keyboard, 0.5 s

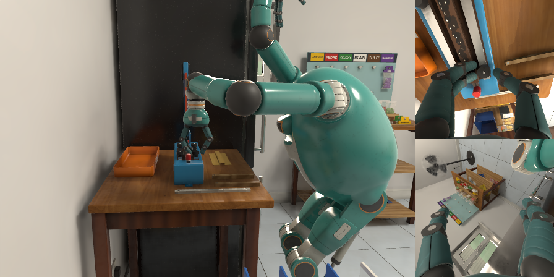R 363 -243 1475, 52 71 47, -72 66 -21, 126, tips 0 -75 146, 12 74 147, -12 74 147. L -39 282 1092, 0 100 0, 98 0 -19, 28, tips 0 23 145, 12 -22 147, -12 -22 146. Base. Camera 381, 0 21 98, 100 -1 0

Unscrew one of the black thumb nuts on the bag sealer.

L> a1 e41 x13 thumb 0 -7 0 index 0 7 0 middle 0 7 -1
